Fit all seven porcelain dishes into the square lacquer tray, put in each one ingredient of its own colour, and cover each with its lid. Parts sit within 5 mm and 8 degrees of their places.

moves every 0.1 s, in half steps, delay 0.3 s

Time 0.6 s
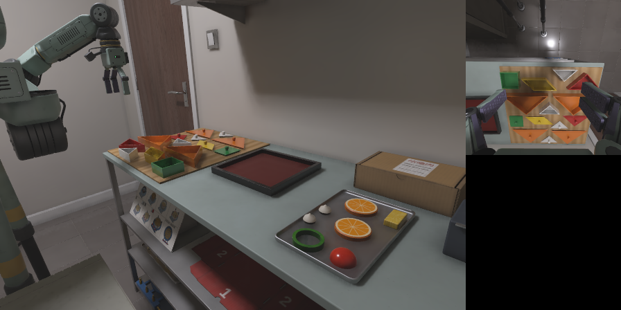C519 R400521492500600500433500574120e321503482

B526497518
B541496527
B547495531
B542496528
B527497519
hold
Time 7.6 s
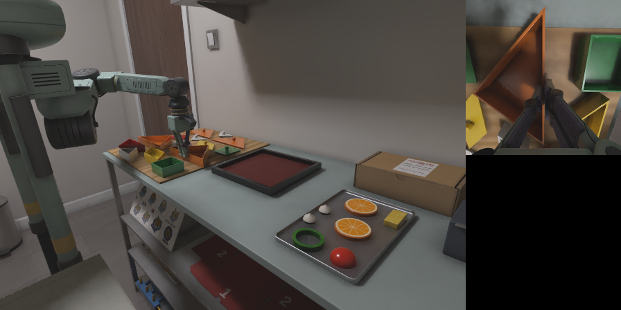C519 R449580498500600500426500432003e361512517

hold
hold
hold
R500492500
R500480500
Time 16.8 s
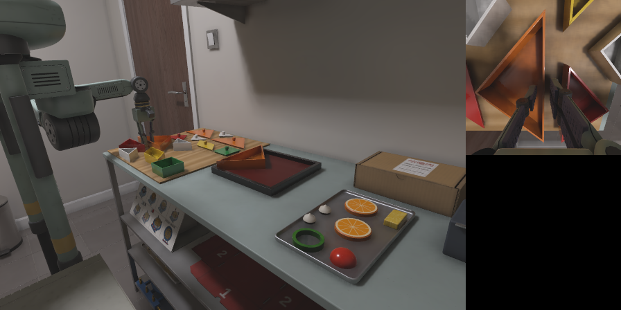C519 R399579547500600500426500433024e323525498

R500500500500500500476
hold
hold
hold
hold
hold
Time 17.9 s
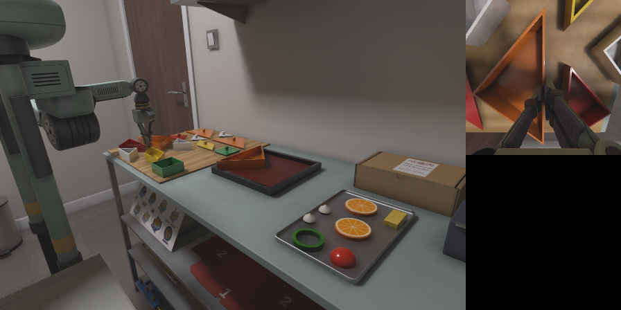C519 R399580547500600500425500433003e323526498

hold
R500492500
R500482500
R500460500
R502440499
R509432492
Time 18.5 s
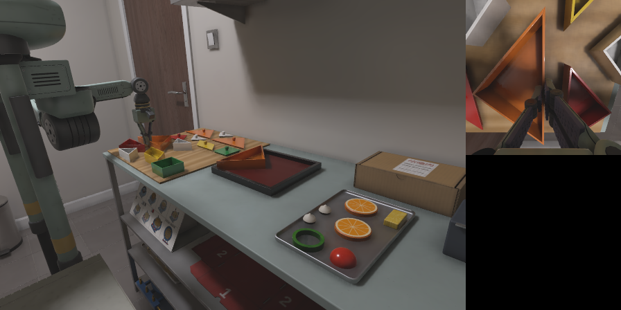C519 R399580547500600500425500433003e323525498

R517440484
R538462463
R560482442
R580492423
R589496415
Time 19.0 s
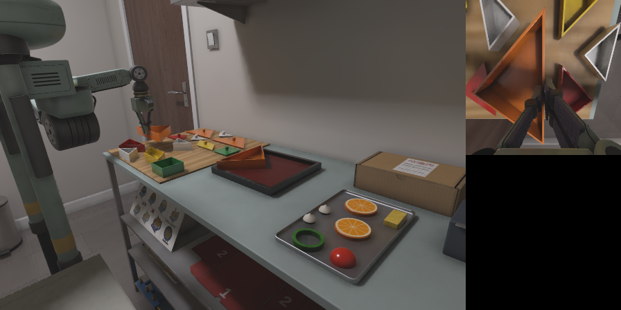C519 R400566546500600500426500433003e325518498

R593500408
R592500410499498498500
R593498408
R592498410
R593498408
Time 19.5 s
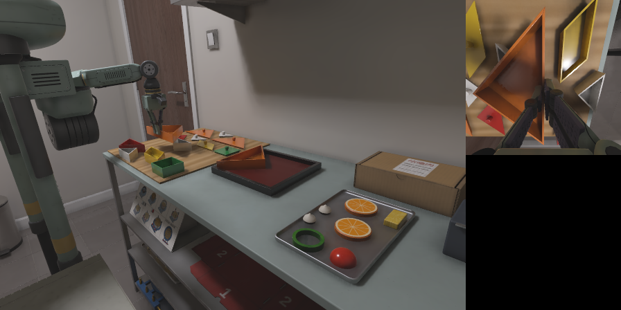C519 R420564526499600500426500433003e334513504

R592498410
R593498408e608492537
R594498410501498498500e619504536
R594500410
R594498410e629500516
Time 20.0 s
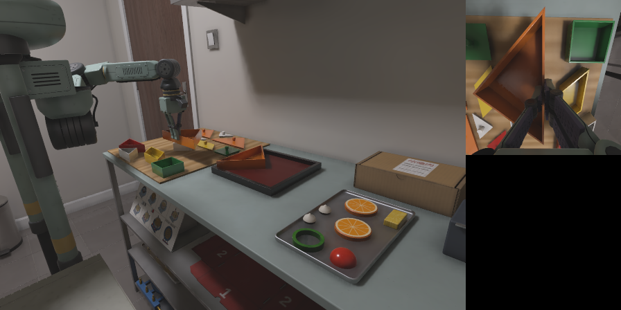C519 R444564502499600500426499433003e355506513

R595498408e637512510
R592500412e632506496
R592500412
R592496410e625492469
R592496410501498498500e628518468
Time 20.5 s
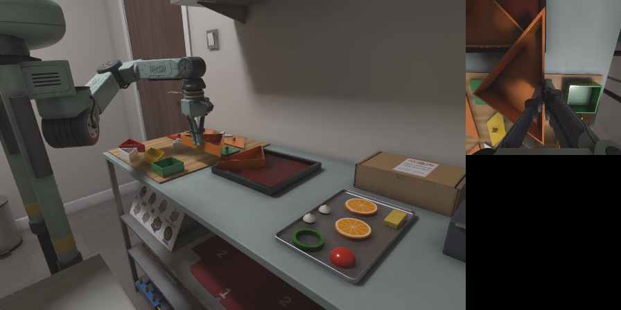C519 R469564478499600500427500432003e390506519

R587500414e619524461
R577504426
R563506439
R539510465
R519514485
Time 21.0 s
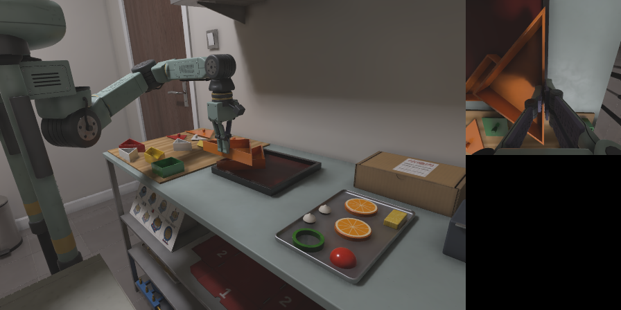C519 R493564454499600500427500431003e424508511

R507512498
R502506501
hold
hold
hold
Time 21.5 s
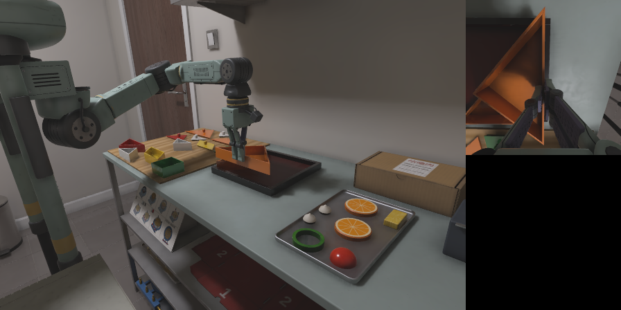C519 R502567445500600500427500431003e435509505

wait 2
R498502499
R498506499
R498514499
R500520500
R502524501
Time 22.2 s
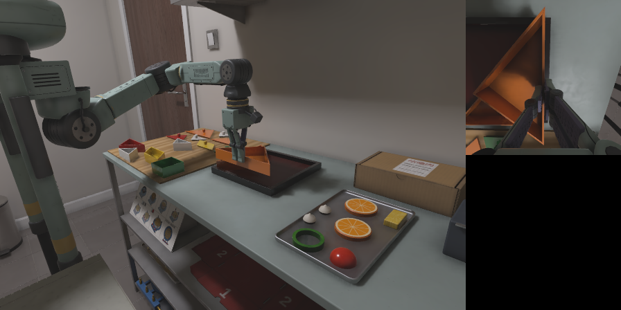C519 R502568445500600500427500431003e435510505

R501524502
R502524501
R500524500
R498524499
R498522499
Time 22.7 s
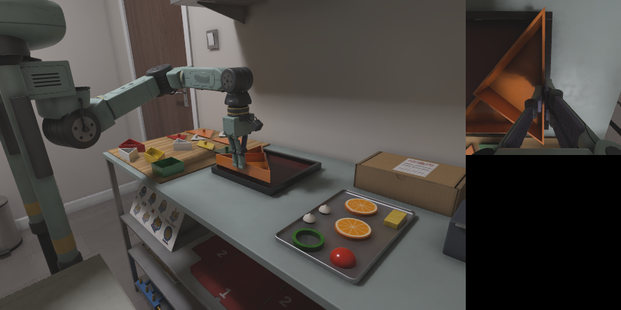C519 R502574446500600500427500431003e436512506

R498516499
R500508500
R500502500
hold
hold
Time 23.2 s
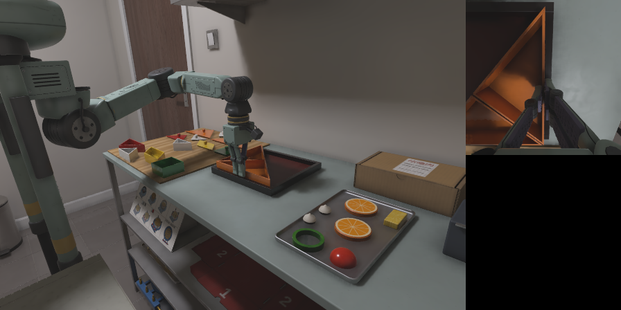C519 R502580445500600500427500431003e436515506

R500502500500500500510
hold
hold
hold
hold
hold
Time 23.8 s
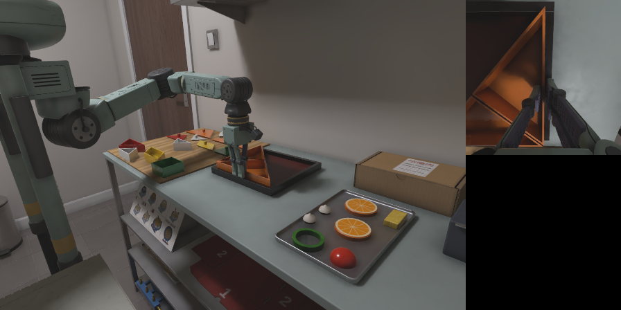C519 R502580445500600500427500431014e436515507

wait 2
R500492500
R498480501500500500508
R496458505500498500500
R490442512500496500500
R476446533500492500500
R457462556500486500500
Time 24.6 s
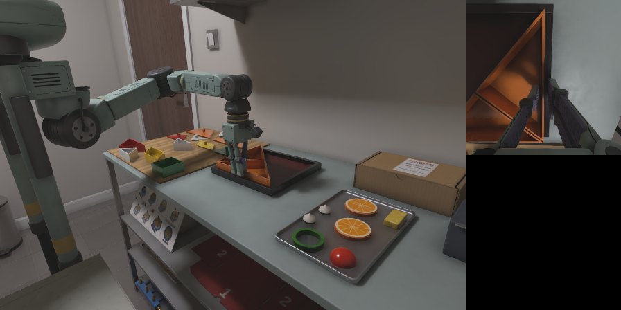C519 R502577446500600500427500431016e436514506

R439480583500480500500
R425492602499474502500
R419498608499472502500
R418500608499474502500
R418502608500474500500
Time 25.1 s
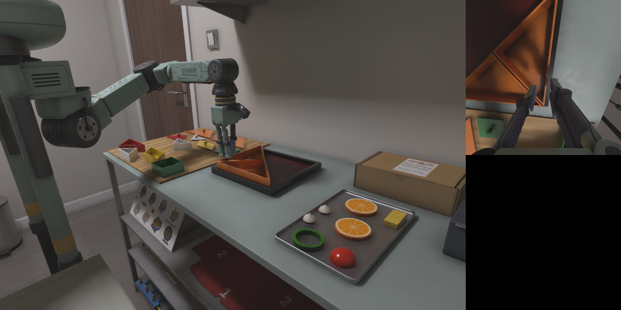C519 R492567460501600500437501423024e422508512

R419502608500472500500
R419500610501472502500
R420500606501474502500
R419500608499472502500
R418500608500472500500
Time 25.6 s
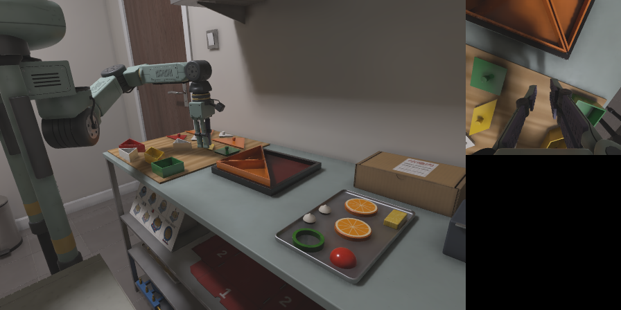C519 R470567488501600500458500409024e388510521

R417500610502472501500
R419502608502474501500
R429504596501476502500e438516483
R442506579499480502500
R463510550500488500500
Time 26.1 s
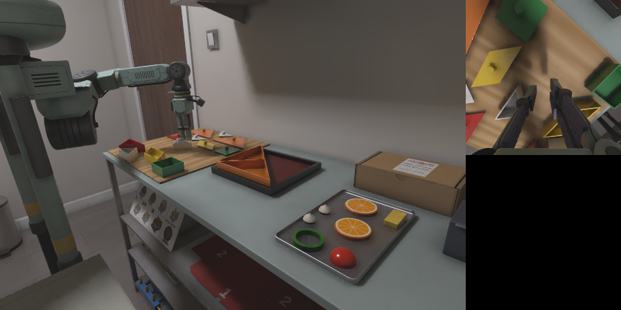C519 R449567516501600500481500402024e360513518

R480516526502494501500
R493516509
R501510502
R502504501
hold
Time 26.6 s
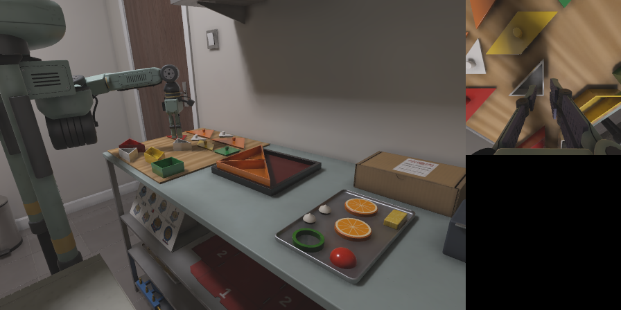C519 R437570531500600500494500400024e349517514

hold
hold
hold
R500502500
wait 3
R498504499500498500500
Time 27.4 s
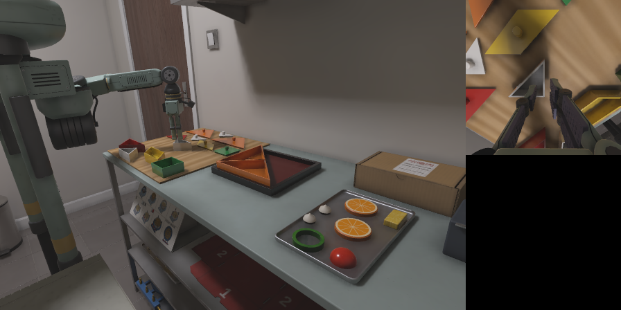C519 R437571531500600500494500400024e349518514

R499510498
R499520498
R498528499
R498534499
R500534500
R500526500
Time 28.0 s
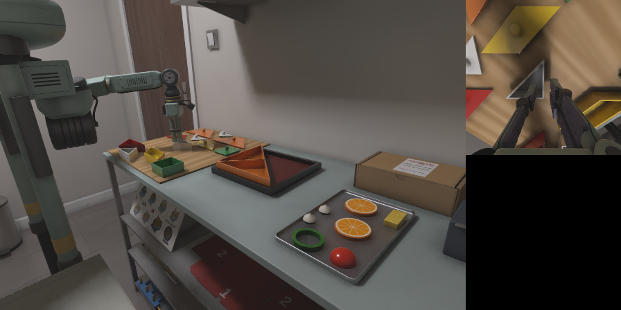C519 R437574531500600500495500400024e349519514

R500514500
R500506500
hold
hold
R500500500500500500476
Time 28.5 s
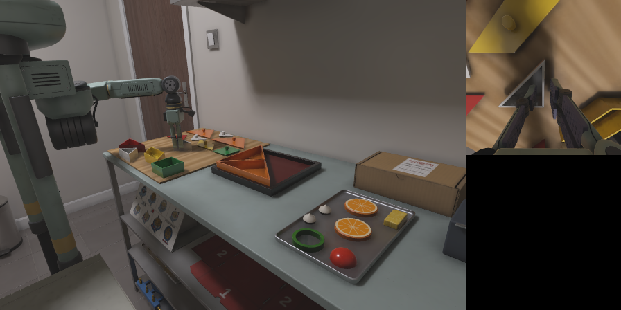C519 R437580531500600500495500400024e348522515

hold
hold
hold
hold
hold
hold
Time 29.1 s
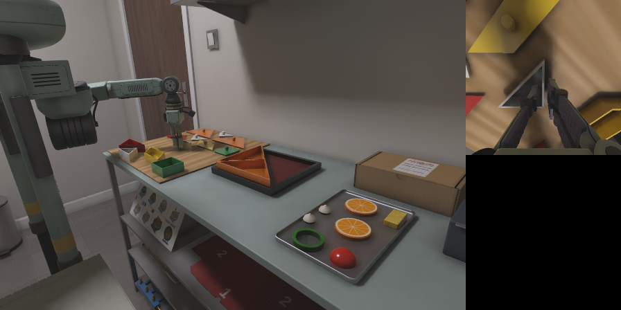C519 R437580531500600500495500400014e348522515

hold
hold
hold
R500492500
R500482500
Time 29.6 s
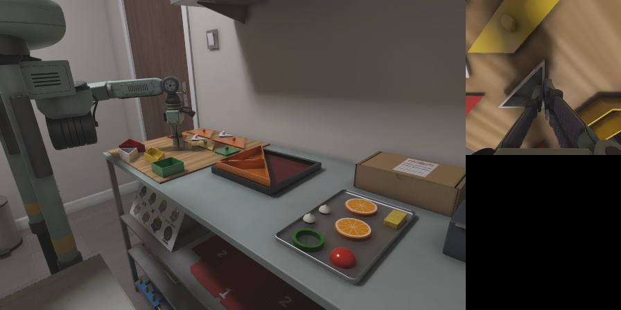C519 R437580531500600500495500400003e348522515

R500462500
R500444500
R507436496
R518440487
R541460472
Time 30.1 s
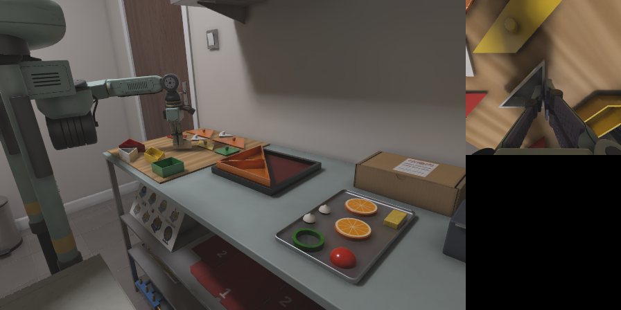C519 R437578531500600500495500400002e348520515

R564482456
R587494442
R598500432500498500500
R603500429
R604498428
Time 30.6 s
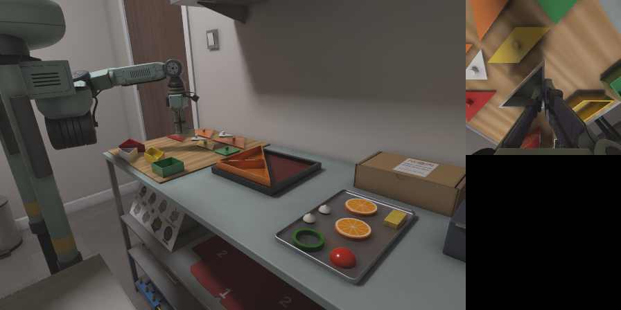C519 R445564525500600500495500400002e356513516

R604500428
R606500428
R603500429
R606498428501498498500
R606498428
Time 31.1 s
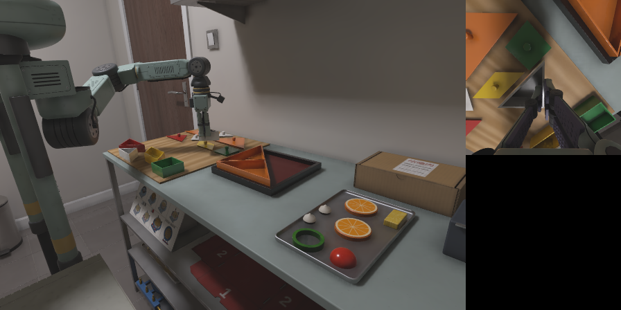C519 R472564507499600500495500400002e383508520

R604500428
R604500428
R606500428
R602500433501498498500
R603500431
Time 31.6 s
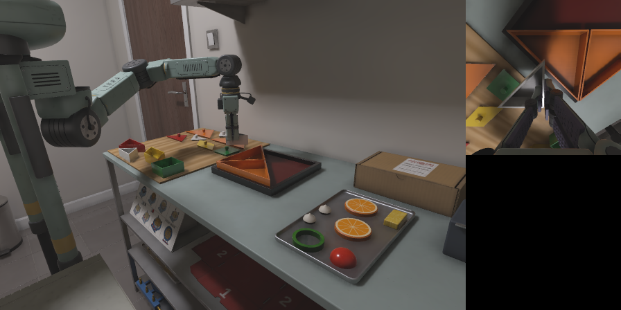C519 R499564488499600500497500400002e414507515

R587502442
R567506455
R538512475
R520516489
R506514500
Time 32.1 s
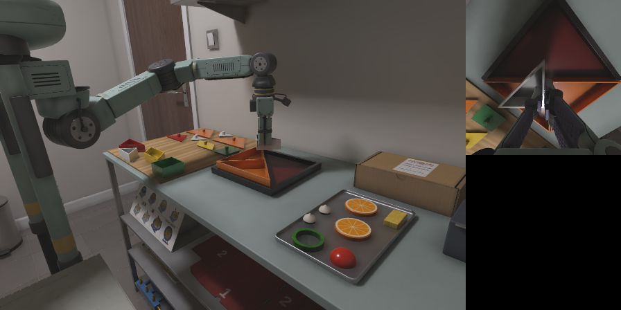C519 R526564470499600500497500400002e441508500

R502508501
hold
hold
hold
hold
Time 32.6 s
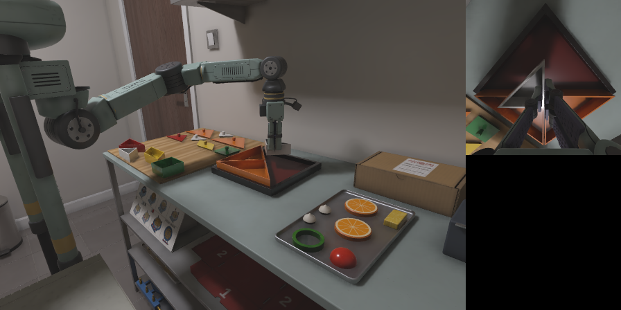C519 R531567466500600500497500400002e446511497

hold
R498502499
R498508499498500499500
R499516502
R499520502
R498524499
R498524499
R498526499
R500526500
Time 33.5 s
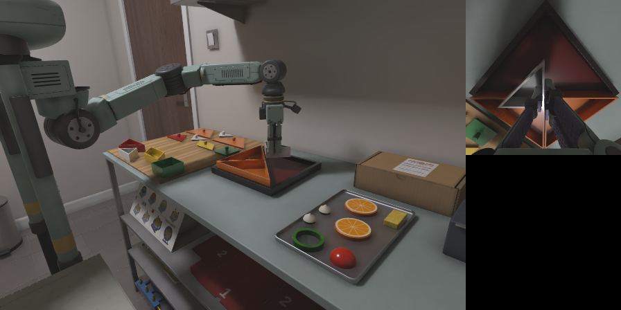C519 R531570466500600499497499400002e446512498

R500526500
R500522500
R500516500
R500510500
hold
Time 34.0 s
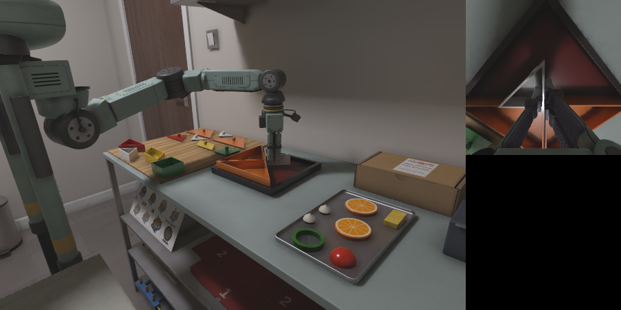C519 R531577466500600499497499400002e446515499

hold
R500502500499500502510
hold
hold
hold
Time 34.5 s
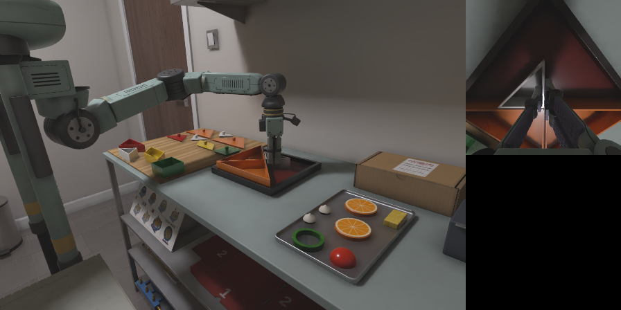C519 R531580466500600499497499400002e446516499

hold
hold
R500492500
R499482502500500500508
R496460501
R487446501500502500500
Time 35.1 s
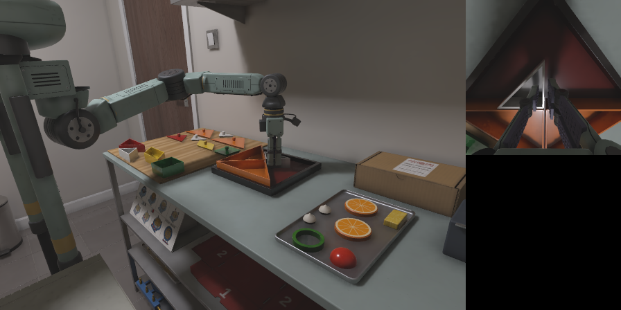C519 R531580466499600499497499400016e447517498

R465446505501510498500
R439458510500518500500
R408476516500524500500e425488552
R387492518500530500500
R374500520500534500500
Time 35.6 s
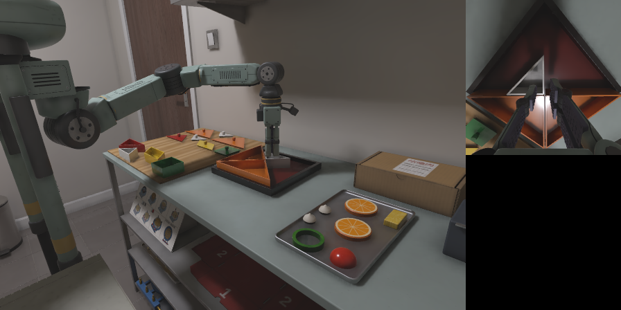C519 R527570467500600500494500400024e443511500

R372500518499536502500
R368500519499538502500
R370502519499536502500
R368502519499536504500
R370500517499536504500
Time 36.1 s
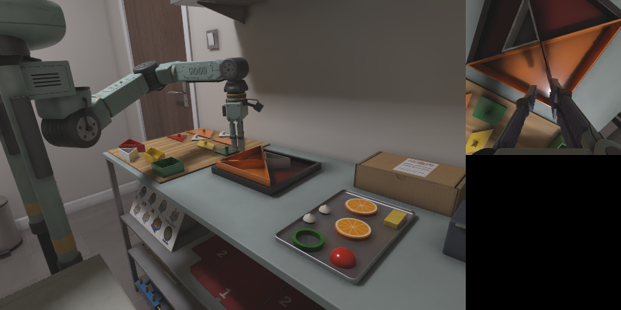C519 R499567471501600500468500405024e419509514

R374500518499536502500
R376502519499534502500
R392504515499530502500
R416508511499524502500
R446514508499516502500
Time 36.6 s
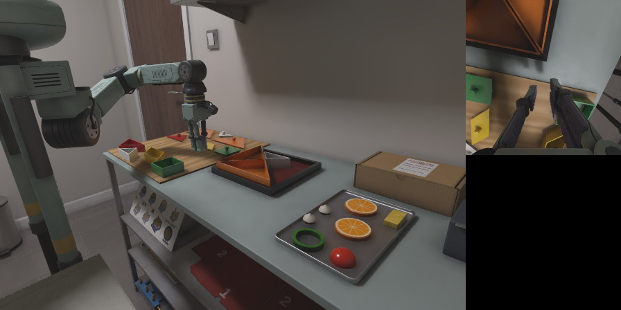C519 R465567476501600500439501421024e387512521

R472518504499508502500
R491514502
R498510501
R500504500499500502500
hold
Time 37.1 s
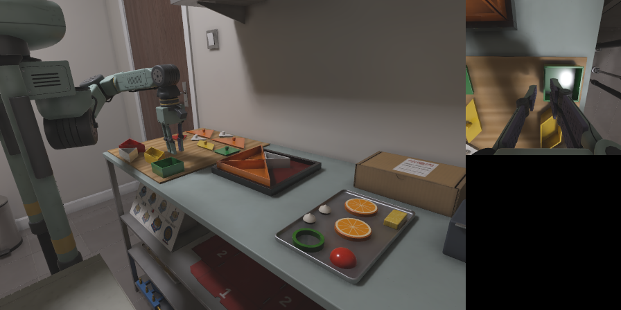C519 R446569479501600500425501433024e366519521

hold
hold
hold
R500502500
hold
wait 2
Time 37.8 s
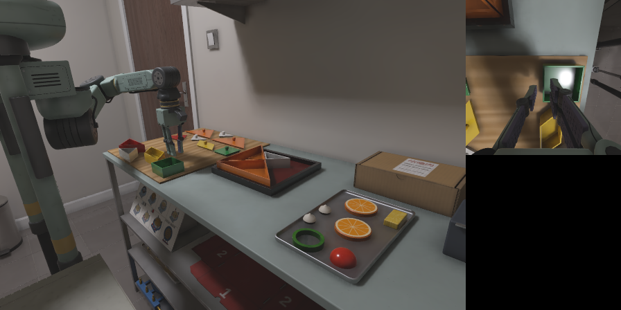C519 R446570479500600500425500433024e366519521

R500504500
R498510499
R498520499
R500528500
R500534500
R500534500
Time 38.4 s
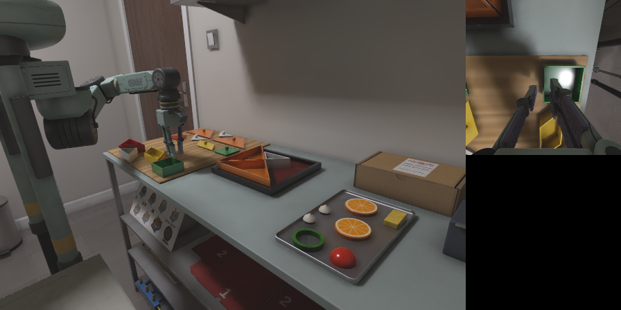C519 R446572479500600500425500434024e366520521

R498524499
R500514500
R500506500
hold
hold
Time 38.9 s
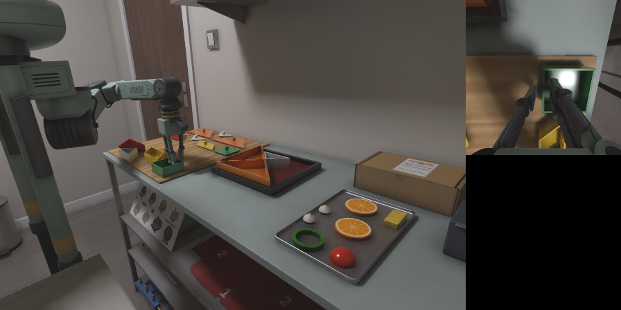C519 R445579478500600500425500434024e366523521

R500500500500500500476
hold
hold
hold
hold
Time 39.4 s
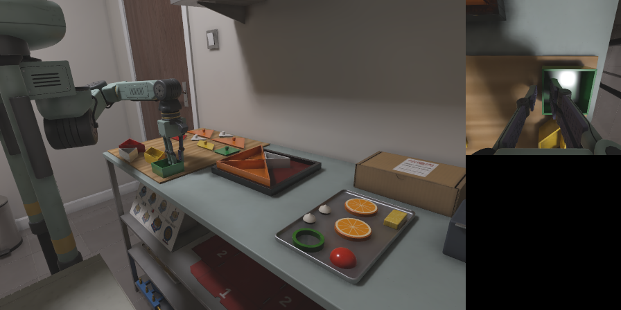C519 R445580478500600500425500433020e366524521

hold
hold
hold
hold
hold
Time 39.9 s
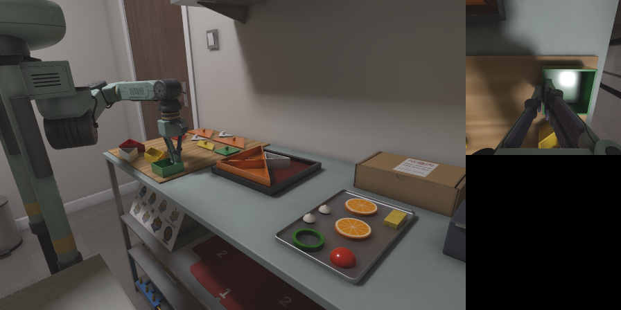C519 R445580478500600500425500433003e366524521

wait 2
R499494502
R499482502
R500460500
R502442499500502500500
R509434496
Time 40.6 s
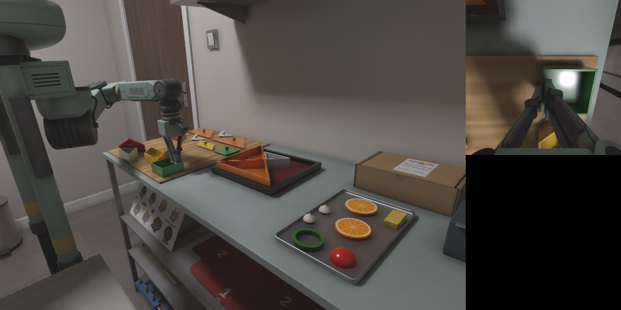C519 R445580479500600500425500434003e366524521

R523442494500504500500
R549462487500512500500
R576482482499518502500
R603496475499522502500e623490508
R616500471500524500500e630500502
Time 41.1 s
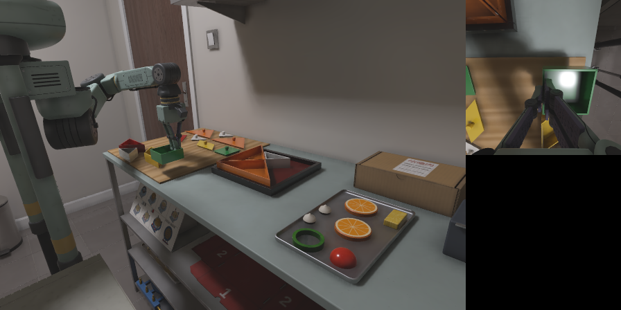C519 R448566478501600500424501435003e369517521

R621500468501526498500e632500490
R625500469501528498500e626498480
R625500469501528498500
R627500470499528498500
R625500469499526496500
